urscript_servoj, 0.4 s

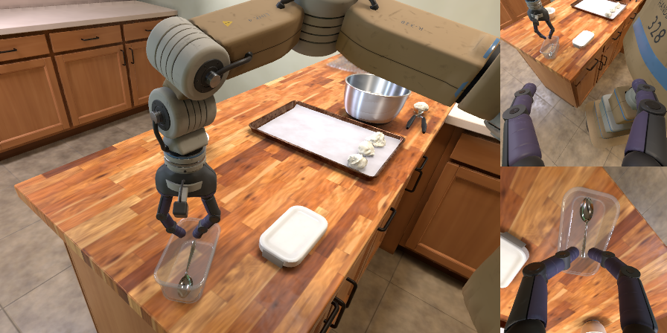R joints 108 44 -120 84 -75 13 134, 431 -400 111, 0 -3 -100, 99 -10 0, 11, tips 0 -14 146, 0 13 147. L joints 138 47 -130 123 -6 38 -173, 302 73 344, -14 -82 -55, -99 15 3, 126, tips 0 75 146, 0 -74 147. Torso joints 604. Camera 406 3 526, -15 -81 -56, -99 13 7
servoj([1.8920, 0.7616, -2.0935, 1.4610, -1.3157, 0.2292, 2.3451]) # right
rq_move(233) # right
set_thumb([0.000, -0.014, 0.146]) # right
set_index([0.000, 0.013, 0.147]) # right
servoj([2.4021, 0.8206, -2.2736, 2.1469, -0.1006, 0.6607, -3.0109]) # left
rq_move(0) # left
set_thumb([0.000, 0.075, 0.146]) # left
set_index([0.000, -0.074, 0.147]) # left
set_torso([0.604])

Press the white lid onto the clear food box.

servoj([1.9027, 0.7904, -2.0846, 1.4956, -1.3204, 0.2218, 2.3643]) # right
rq_move(226) # right
set_thumb([0.000, -0.020, 0.146]) # right
set_index([0.000, 0.019, 0.147]) # right
servoj([2.4030, 0.8207, -2.2733, 2.1484, -0.1010, 0.6596, -3.0102]) # left
